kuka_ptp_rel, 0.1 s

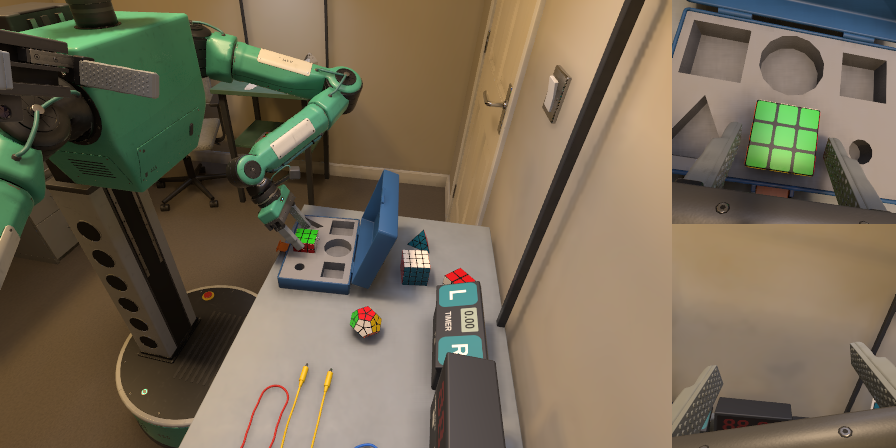R joints 31 60 33 142 -124 90 10, 439 -440 582, 100 -6 -7, -3 -93 36, 110. L joints 76 15 -112 126 -147 97 123, 421 15 68, 57 5 -82, 9 -100 0, 71. Torso joints 650. Base. Camera 680 -664 660, -19 77 -61, 97 23 -1

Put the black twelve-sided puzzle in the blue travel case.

R: PTP_REL {A1 0.04, A2 0.04, A3 -0.08, A4 -0.02, A5 -0.02, A6 -0.02, A7 0.04}
L: PTP_REL {A1 1.40, A2 -0.93, A3 0.91, A4 -0.41, A5 1.58, A6 -1.21, A7 -1.84}
